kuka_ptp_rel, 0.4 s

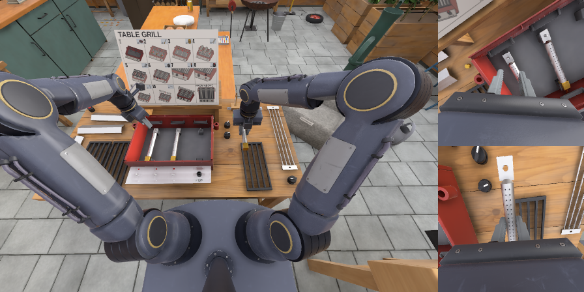R joints -12 33 6 99 -27 57 34, 461 -121 945, 0 -1 -100, -1 -100 1, 20. L joints 4 26 -12 91 -9 53 -46, 506 324 959, 13 -10 -99, -58 -82 1, 31. Torso joints 505. Base. Camera 41 -1 1504, 53 -1 -85, -2 -100 0

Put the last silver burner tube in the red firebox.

R: PTP_REL {A1 -12.63, A2 6.42, A3 2.12, A4 -7.11, A5 1.69, A6 4.97, A7 12.15}
R: GRIP(0.0)
L: PTP_REL {A1 17.68, A2 10.21, A3 9.26, A4 -24.29, A5 7.34, A6 15.78, A7 -39.78}
